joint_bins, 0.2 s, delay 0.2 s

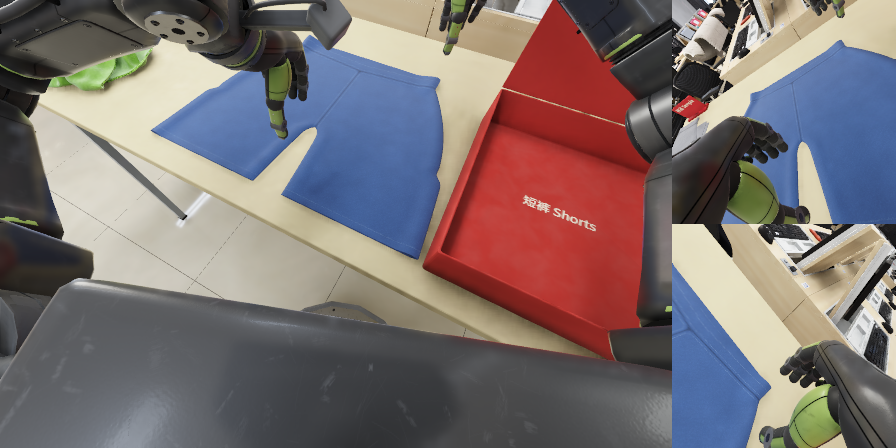R joints 91 21 -71 67 -122 82 -138, 660 -122 149, 0 0 -100, 100 0 0, 62, tips 15 11 125, 21 88 126, 4 87 125, -12 88 122, -28 90 109. L joints 93 44 -66 133 71 -102 77, 396 125 163, 3 0 -100, -100 9 -3, 65, tips 15 -7 124, 21 -87 125, 4 -87 125, -12 -88 121, -28 -90 109. Torso joints 262. Base. Head 9 63. Camera 85 10 430, 45 7 -89, 15 -99 0

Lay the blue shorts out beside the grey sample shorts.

126 126 127 123 127 124 126 143 128 136 128 128 128 128 128 127 128 128 127 128 128 127 128 130 103 125 125 127 125 138 150 128 126 128 128 131 128 128 129 128 128 129 128 128 129 128 128 128 128 128 128 128
